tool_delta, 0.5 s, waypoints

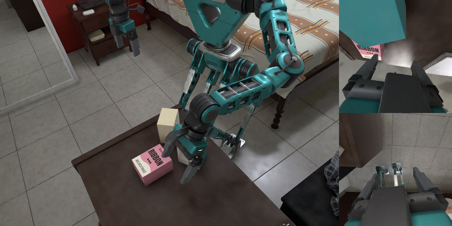R -221 538 868, 0 100 0, -72 0 69, 94. L -43 639 376, -42 87 -27, 53 0 -85, 94. Camera 749, -7 73 68, 100 10 0

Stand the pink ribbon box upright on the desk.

L482409511500510501500
